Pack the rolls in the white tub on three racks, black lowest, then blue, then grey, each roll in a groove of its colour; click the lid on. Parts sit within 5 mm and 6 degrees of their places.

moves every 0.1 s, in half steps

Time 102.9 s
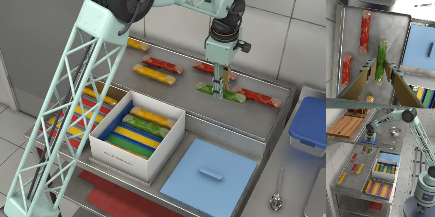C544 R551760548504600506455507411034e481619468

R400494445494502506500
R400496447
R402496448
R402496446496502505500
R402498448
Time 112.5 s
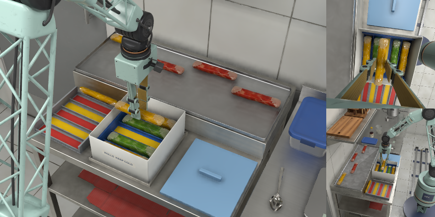C544 R484760523500600503452502413034e441597442

R494500462
R498500482
hold
hold
hold
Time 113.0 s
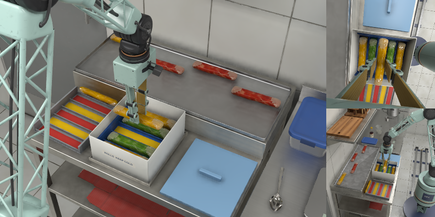C544 R483760518500600501452501413034e440596440

R500516500497500501500
R500536500
R502556501
R501564498
R500562500
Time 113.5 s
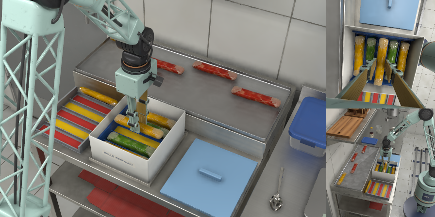C544 R483773518499600499452499413034e445599448

R500550500
R500536500
R500526500503500499506
R498514499
hold
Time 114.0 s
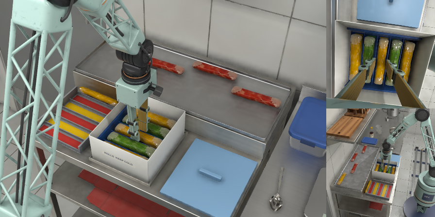C544 R483780518500600500452500413040e448602454

R500500500
hold
hold
R500474500
R499446502
R492420506
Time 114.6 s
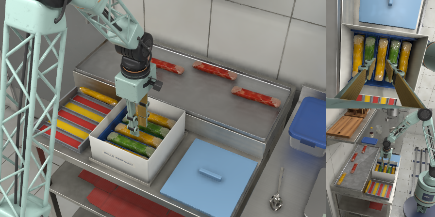C544 R482773518500600501452501413040e446600450

R482416517500500500489
R459438533506500496500
R441472550513500492500
R428494562516500491500
R423500565518502491500
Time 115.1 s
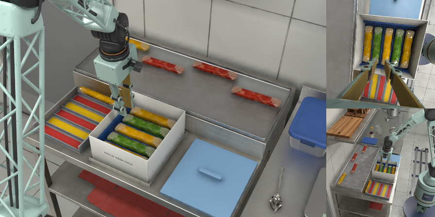C544 R469762529507599509452512413029e435596442

R418504567520502492500
R416504567520500492500
R417504569519500494500
R417506569519500494500
R420504568521500494500
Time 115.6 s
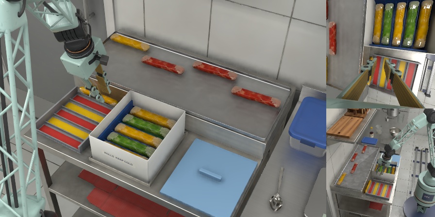C544 R447763548517596524452529417029e424596446

R421506566521500494500
R437512555518500496500
R452518547516498497500
R464522543516498497500
R476536545514498496500
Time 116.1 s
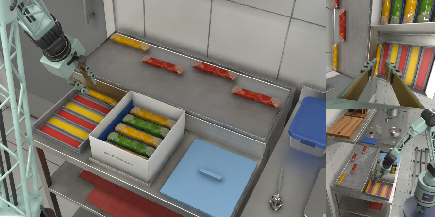C544 R433767561523590537454543422029e416599454

R493554544510500497500
R505564542507500498500
R511560535507498498500
R514552528507498498500
R513542523
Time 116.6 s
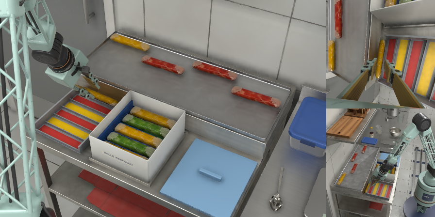C544 R435781570525588541456548424029e415607472

R509532518504500499500
R506518508504500499500
hold
hold
hold
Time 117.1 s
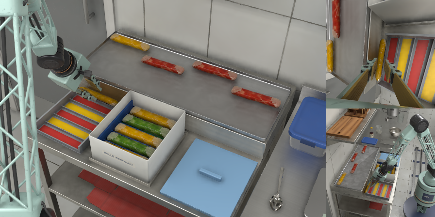C544 R436785572525587543456550425029e416610477

R506514508
R508526513
R508528513
R504516508
R504510508
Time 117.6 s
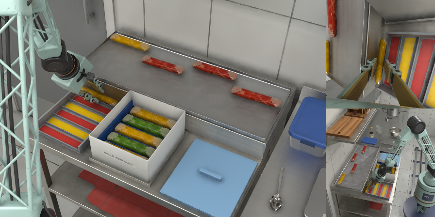C544 R438790575525587543456550425029e417613482

R503510505
R501506503
hold
R500500500
hold
R500500500500500500493
hold
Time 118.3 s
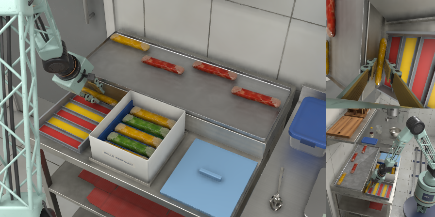C544 R438791576525587543456550425029e417614484

R502502501
hold
hold
hold
hold
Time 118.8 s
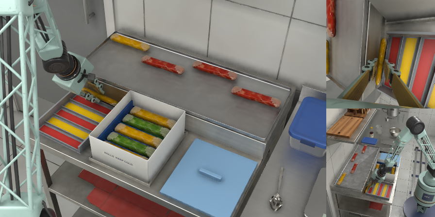C544 R438791576525587543456550425024e417614484

R498494499
R497484497
R497470495
R499464497
R499464497
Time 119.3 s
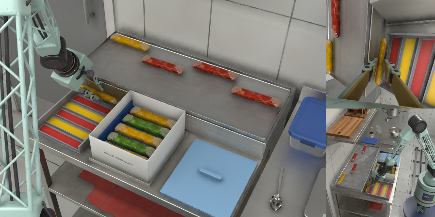C544 R438786575525587543456550425024e417611479

R500470500
R500482500
hold
hold
R502492501497500501500
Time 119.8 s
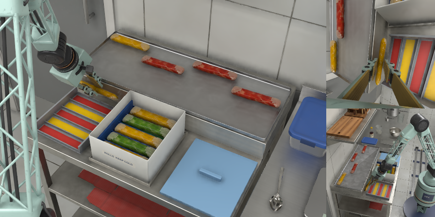C544 R438782575525587543456550425024e417609476

R502484501493500502500
R502480501492500504500
R501482503492500506500
R501482503492500506500
R501482503492500506500
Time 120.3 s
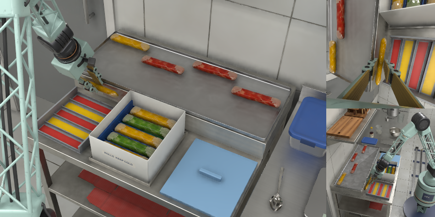C544 R438778575522590537454543422024e418607473

R501480503492500506500
R503476503490500505500
R501470503487500508500
R501464503484500509500
R503462505481500513500
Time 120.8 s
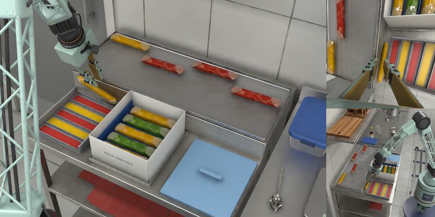C544 R439770576516595526451531418022e421606470

R505462510478500514500
R506474508483500511500
hold
hold
R498502499501500498507
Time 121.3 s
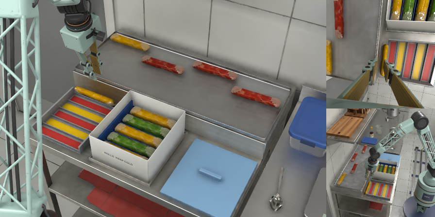C544 R439765577509598515450518415022e424607473

R494510494508500496500
R487522489515498492500
R484528484518498489500
R482528485517498489500
R484526486516498491500
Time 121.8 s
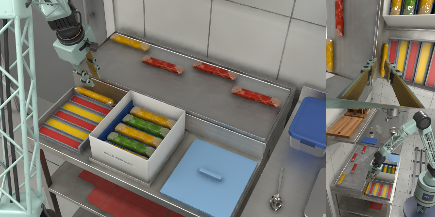C544 R437769575514596525452529417029e420606469

R487524487515498492500
R491518490511498491500
R494512494509498492500
R493510496508500496500
R496512494508500496500
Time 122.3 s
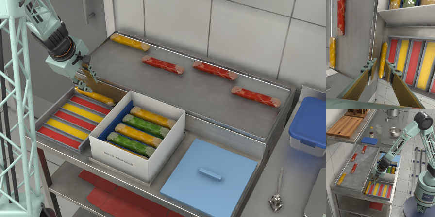C544 R433775572521590537456543421029e417605468

R497512497508500494500
R493512496508498494500
R491524501508498496500
R497546509
R502558518503500499500
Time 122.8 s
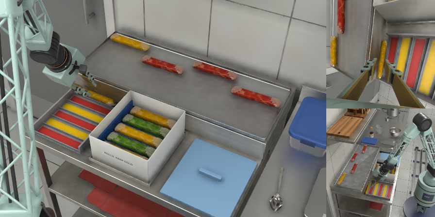C544 R432780572524587543459549424029e414608473

R507550517
R508534515
R509520511
R504512508
R503508505
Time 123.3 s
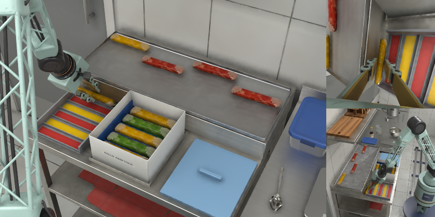C544 R434790576524587544459550424029e415613483

R503508505
R501506503
hold
hold
hold
R500500500500500500495
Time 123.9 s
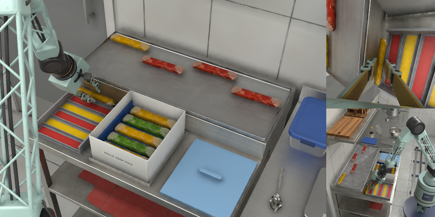C544 R434792576524587544459550424029e415614484

hold
hold
hold
hold
hold
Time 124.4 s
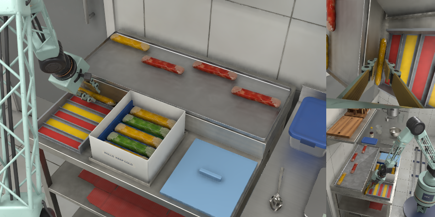C544 R434792576524587544459550424026e415614484

R502490501
R502478501497500501500
R500468500495500503500
R500464500495500503500
R502464501495500503500
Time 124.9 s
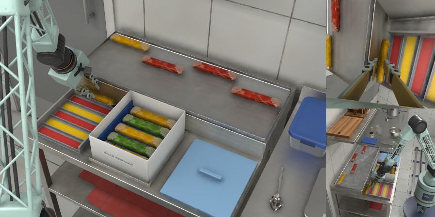C544 R434785577523588542458548423024e416611479

R502472501494500504500
hold
hold
R500500500
hold
